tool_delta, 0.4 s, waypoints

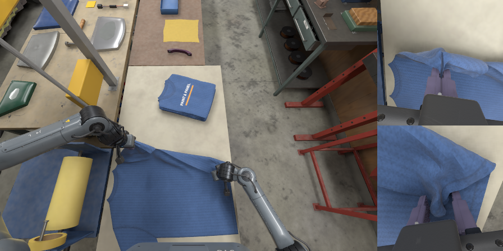R 167 883 42, 0 100 0, 95 0 30, 38. L -284 713 165, 1 100 0, 100 -1 1, 5. Base. Head 0 69. Camera 901, 0 93 36, 100 0 0

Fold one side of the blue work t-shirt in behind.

R501497500500500500485 L500500500500500500497 B500500500
